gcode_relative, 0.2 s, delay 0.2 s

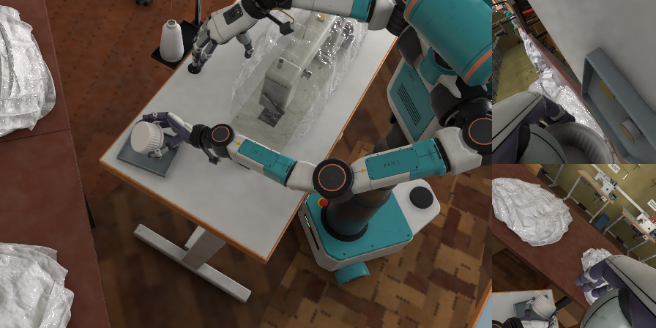R 560 -130 428, 0 0 -100, 100 0 0, 93, tips 15 -10 122, 21 103 119, 4 105 123, -13 105 119, -28 102 98. L 731 -177 68, 96 3 -27, 0 99 11, 82, tips 15 3 123, 21 -97 121, 4 -92 123, -13 -90 119, -28 -91 103. Camera 856 575 1340, -25 -42 -87, -94 31 12

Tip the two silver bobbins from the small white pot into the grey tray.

T2 G91 G1 X0.4 Y0.2 Z3.0 A-1.5 B1.4 C0.7 S67.2
T2 M100 (index) -0.8 -1.0 0.0
